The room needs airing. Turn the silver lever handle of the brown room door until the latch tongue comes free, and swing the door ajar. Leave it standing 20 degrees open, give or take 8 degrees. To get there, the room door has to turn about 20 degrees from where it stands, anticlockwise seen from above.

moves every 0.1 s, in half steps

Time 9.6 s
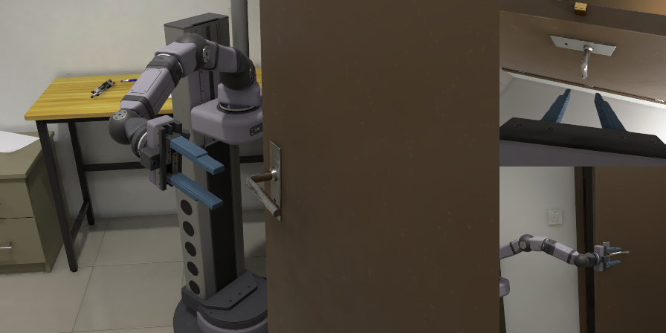C527 R480616454569512428510401494059e461589573

R451496528
R476500514
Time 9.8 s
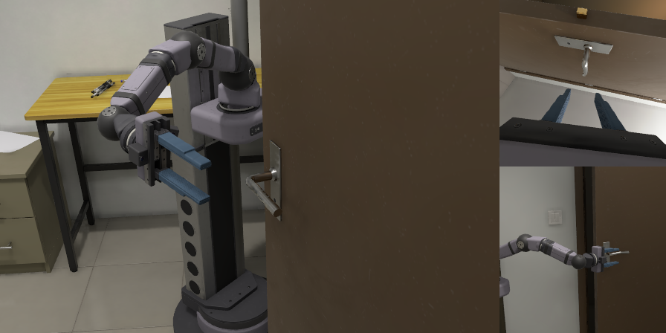C527 R476615456569512428510401494059e458588574

R493500504
hold
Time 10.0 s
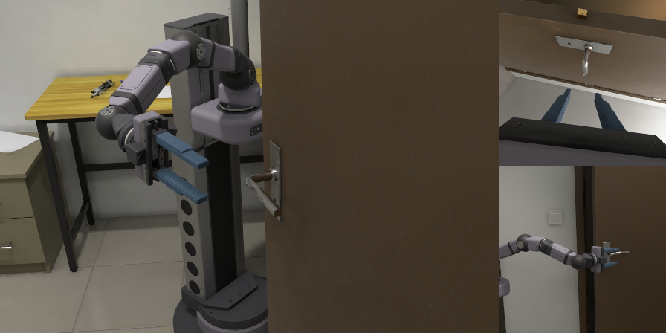C527 R475615456569512428511401494059e458588575

hold
hold
